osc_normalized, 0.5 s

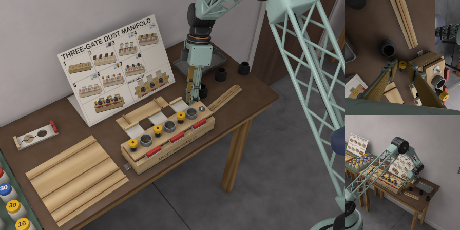R 794 -104 34, -26 29 -92, -84 39 36, 37. Camera 69 573 1117, 50 -40 -77, -61 -79 1

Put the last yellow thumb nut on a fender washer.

[0.001, 0.000, 0.002, 0.000, 0.000, 0.000, 0.76]
